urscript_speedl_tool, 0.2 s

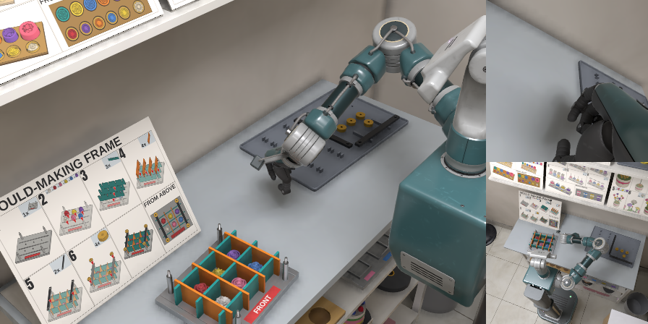R 80 966 1162, 6 100 4, -39 -2 92, 14, tips 17 26 107, 17 67 108, 6 44 74, -10 40 66, -21 39 60. Base. Camera 1034, 0 61 79, 100 1 0

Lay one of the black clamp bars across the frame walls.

speedl(in_tool([-0.173, 0.150, 0.041, -0.03, 0.05, -1.13]), a=5)
rq_move(216)
set_thumb([0.006, 0.022, 0.004])
set_index([0.002, -0.010, 0.004])
set_middle([-0.001, -0.003, 0.000])
set_ring([0.000, -0.001, 0.006])
set_little([-0.001, -0.007, 0.002])
set_base([0.000, 0.000, 0.00])
